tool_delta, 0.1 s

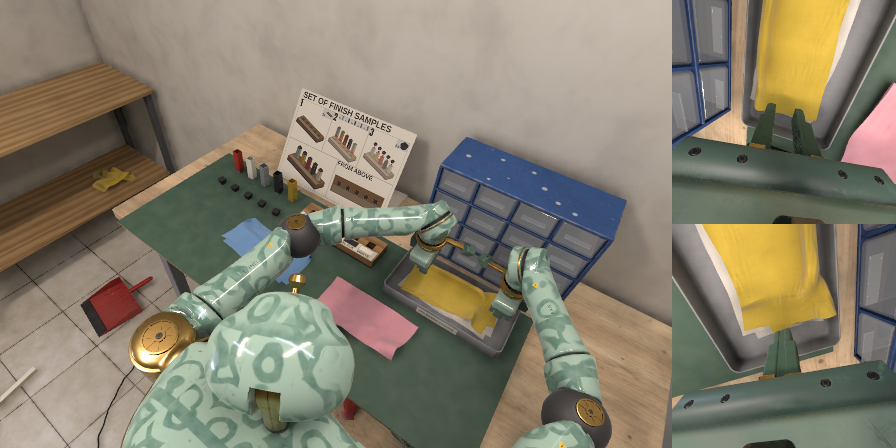R 434 819 509, 8 99 10, 61 -12 78, 0. L 269 786 624, 15 97 19, -59 24 -77, 22. Base. Camera 884, 3 72 69, 100 -5 0

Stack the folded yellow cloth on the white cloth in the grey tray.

R495500518506500500501 L500500500 B500500500
